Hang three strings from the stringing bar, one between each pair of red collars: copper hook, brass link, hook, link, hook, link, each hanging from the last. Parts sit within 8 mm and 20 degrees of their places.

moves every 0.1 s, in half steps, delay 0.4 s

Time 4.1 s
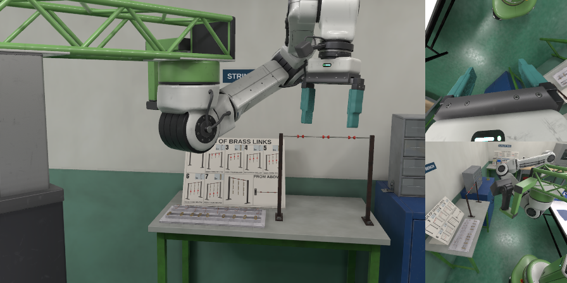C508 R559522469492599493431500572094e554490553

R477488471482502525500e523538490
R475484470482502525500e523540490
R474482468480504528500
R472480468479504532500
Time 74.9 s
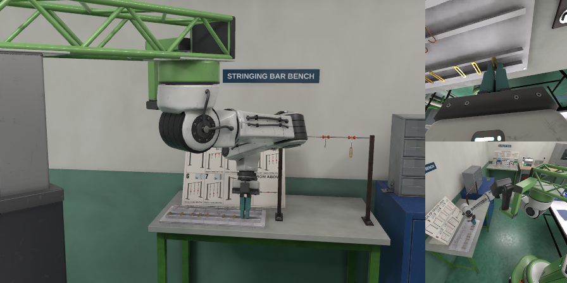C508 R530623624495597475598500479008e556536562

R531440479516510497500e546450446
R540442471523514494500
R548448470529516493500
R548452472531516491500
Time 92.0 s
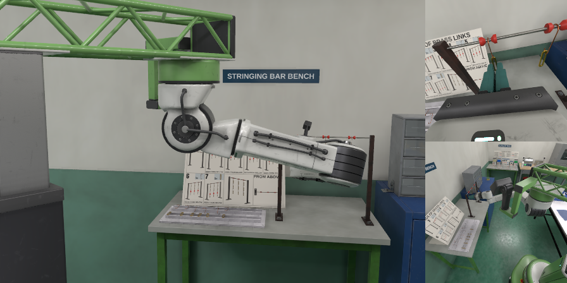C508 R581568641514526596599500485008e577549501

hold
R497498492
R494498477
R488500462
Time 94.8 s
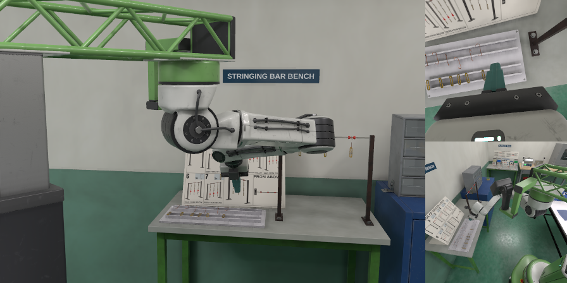C508 R523600633513589544599493485000e570537540

R478528528472476503500
R477528532474476502500
R479532532474476500500
R481532532478478500500
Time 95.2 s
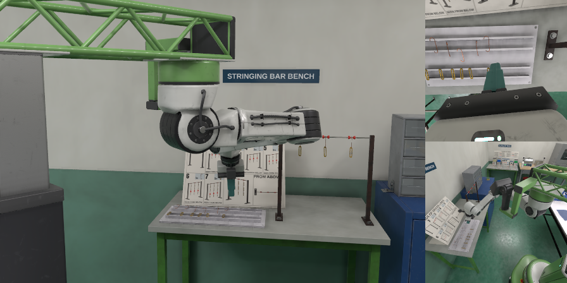C508 R517606638504597525600495502000e564532552

R485534533486484500500
R489532530492492499500
R491530522496496499500
R496520515
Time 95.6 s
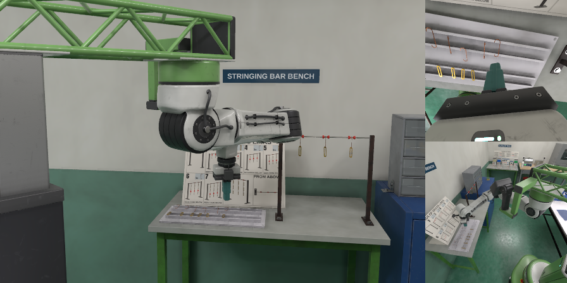C508 R513613644500600505598499521000e553533565

hold
hold
hold
hold
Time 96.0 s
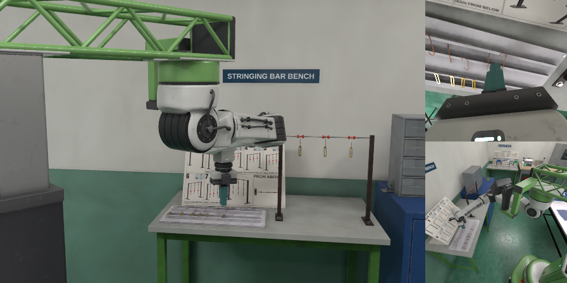C508 R511619650500600499596500527000e543538573

R498506502
R499512506
R499516506
R498512502
R498510500
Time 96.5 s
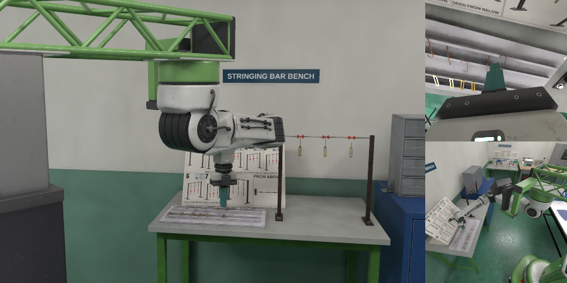C508 R511620651500600499596500527000e542539574

R500508500
hold
R499502494e505496495
R497502482e516492487
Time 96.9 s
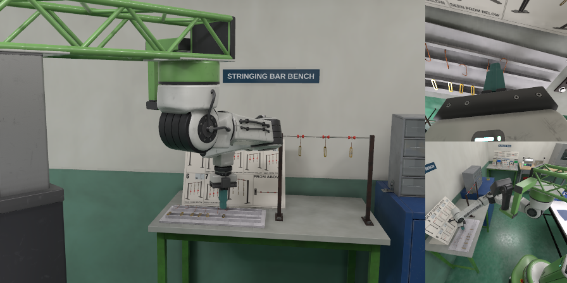C508 R510623652500600499596500527000e540541575

R497500472e523494482
R498496476500500500500e518492489
R500492488e511494492
R499484496e506492497
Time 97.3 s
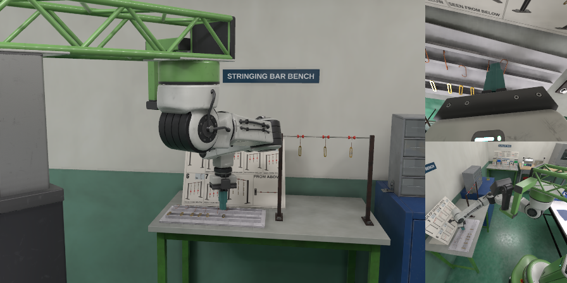C508 R510624651500600500596500527000e540541574

R500482498500502500510e504490499
R503488495502516500500e511492492
R509494490506528501500
R514498486508536501500
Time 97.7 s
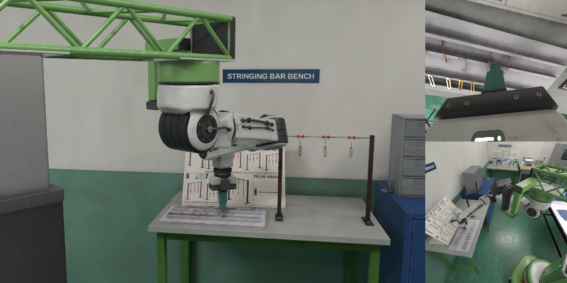C508 R510623647500600500596500527000e544540572

R514500486506536501500
R514502486506536501500
R512500488506534501500
R509500490504522501500
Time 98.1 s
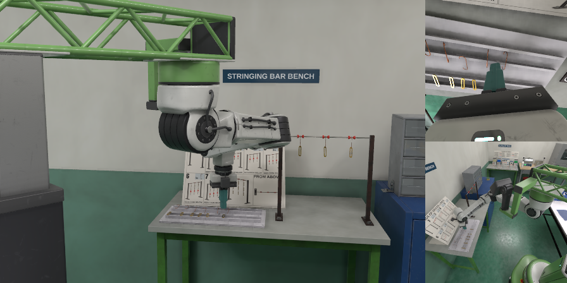C508 R511620646500600502599499516000e547538570

hold
hold
hold
R502502500500498502500
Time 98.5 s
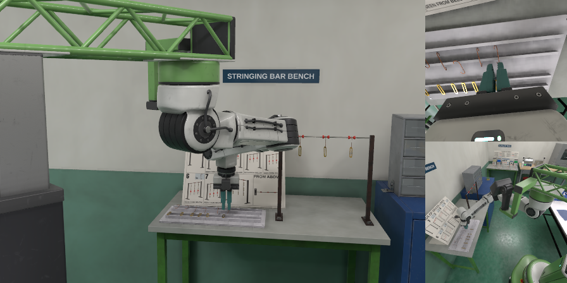C508 R514621643501600507600500490010e552540565

R504504497501498504500e505498495
R506506497499498506500
R504504497499496508500
R502506500499496508500
R502506500499498506500
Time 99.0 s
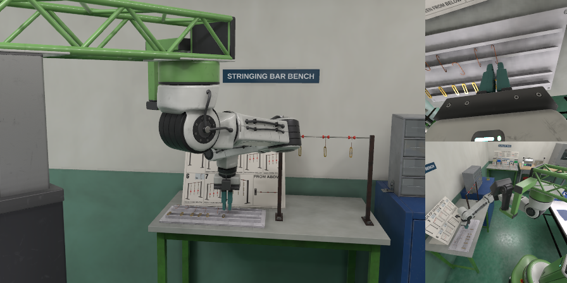C508 R514621643500600508599501487010e552540564

R500506500499498506500
R500506500501498506500
R500508500
R498508500
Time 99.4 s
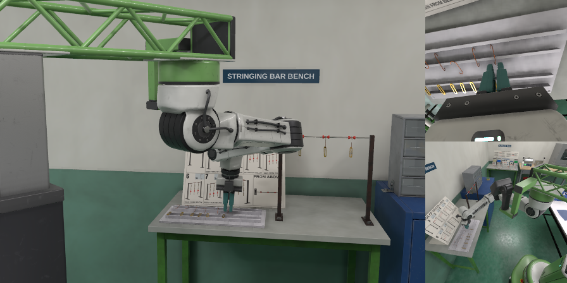C508 R515622642495600507599506489010e554541563

R498508500
R498506500
R500504500
hold
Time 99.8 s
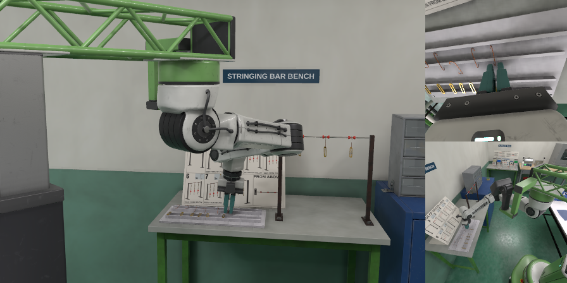C508 R515624642491599507599510490010e554543562

hold
R500498500500500500490
hold
hold
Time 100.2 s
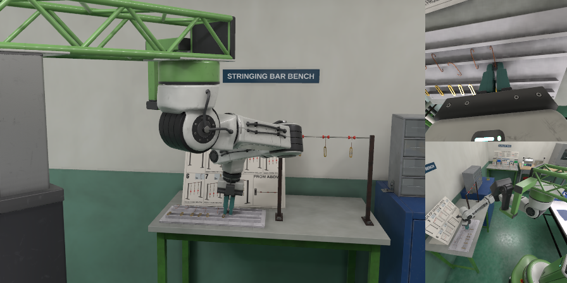C508 R515625643491599507599509490010e554544562

hold
R500498500
R502486498
R503472495
R511458490
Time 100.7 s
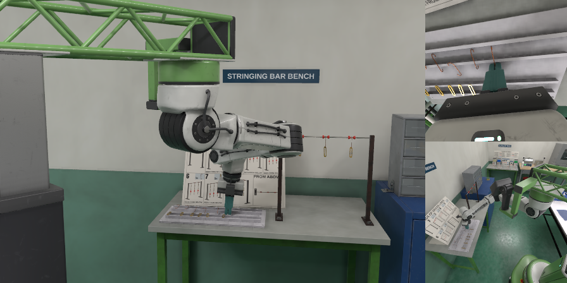C508 R515625643491599507599509490001e554544562

R517448483504500499500e528464475
R532438472510500498500
R543432465518502497500
R558432460526502496500
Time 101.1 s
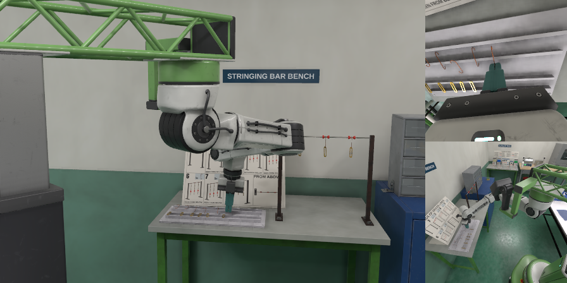C508 R515621642491599507599510490000e555542562

R568432460530502495500
R577438461532502495500e555478394
R579446465536502494500e548492387
R582454468537502494500e540506384
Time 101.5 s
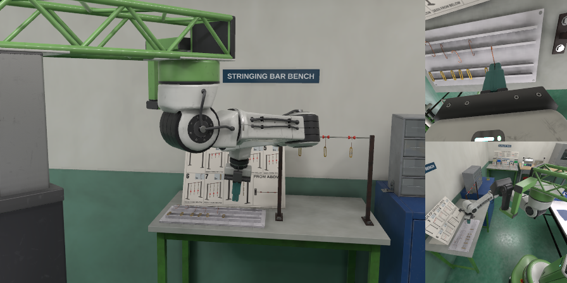C508 R523608636493598517599509490000e563535553

R583460472537504494500
R584464478537504494500
R582468480537502494500
R582472482537502492500
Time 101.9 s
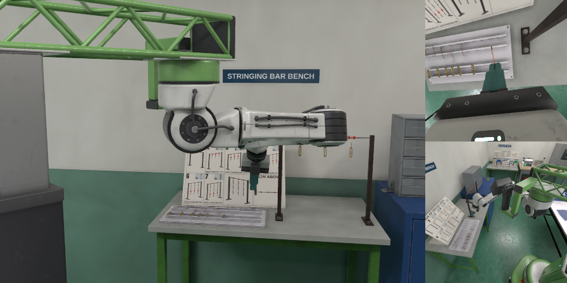C508 R539596628498591541599506491000e575531530

R583474484537502494500
R585478486537502494500
R587478488537504494500
R589480489537504494500
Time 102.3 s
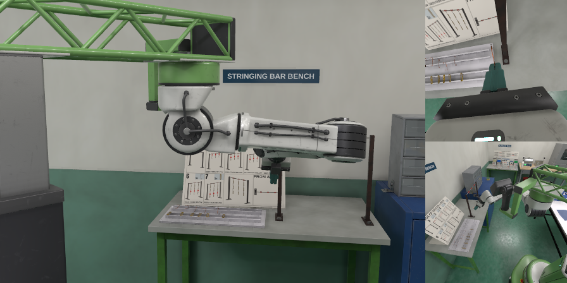C508 R557588623503577564599504490000e579536506

R594482491537504494500
R600484490537502494500
R602484491537502492500
R607488495537504492500
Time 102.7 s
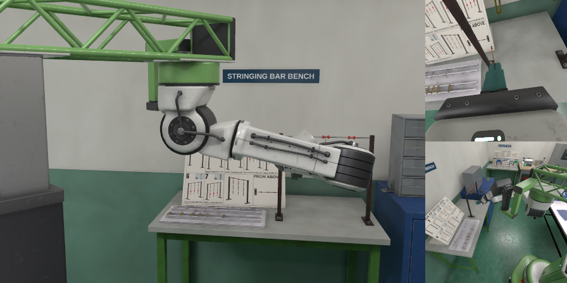C508 R575583620508557582599502489000e577548488

R608492500534504494500
R604496505528502495500
R593500513520502497500
R575504522512502498500
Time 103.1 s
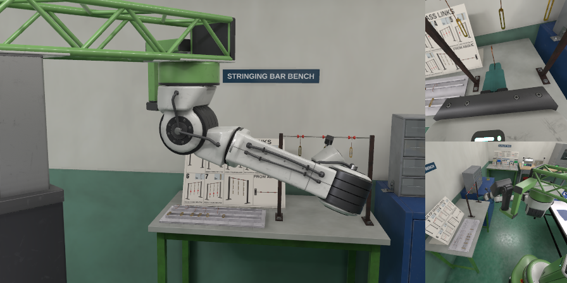C508 R596580618512533594599500487000e572559480

R558504529
R535502531
R519500527
R507500517
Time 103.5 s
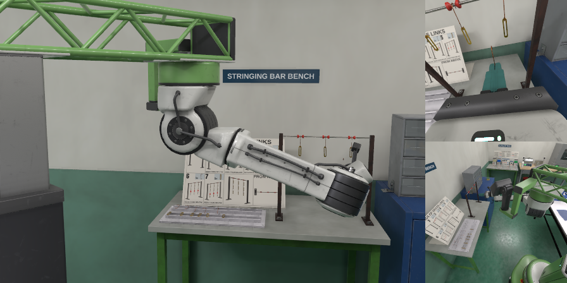C508 R617580620514515598599499486000e572561484

hold
hold
hold
hold
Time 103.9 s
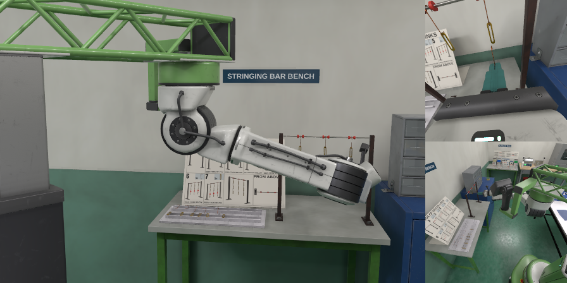C508 R624580626514514598599499486000e575558494

R499488508500508500500
R498478514502514502500
R500480514502512502500
R504490512
R504496512
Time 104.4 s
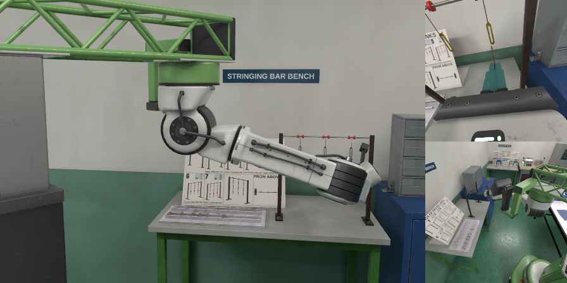C508 R624580626515514598599499485000e575558494

R502498512
R502500512504500499500
R502502512506498499500
R504508510510496498500
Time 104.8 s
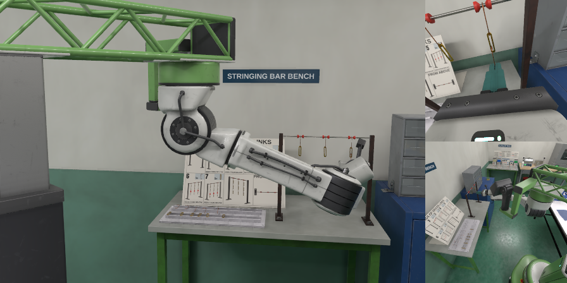C508 R624577629522513597598500478000e572564496

R503510506514494498500
R499514506516494497500
R501510504513496496500
R500506502510498496500
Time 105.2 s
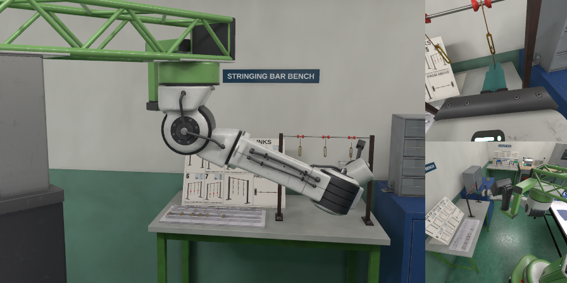C508 R625577632521510597598500479000e572565499

hold
hold
hold
R500500500
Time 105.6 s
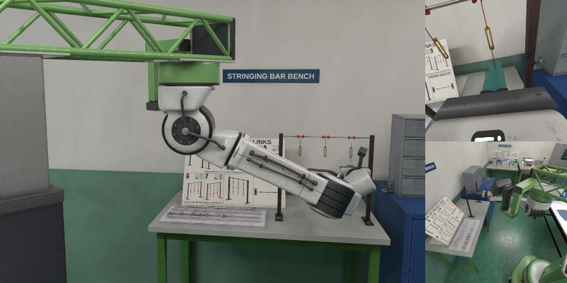C508 R625580633517500598598500483000e571568502

R500500500500500502510
hold
hold
hold
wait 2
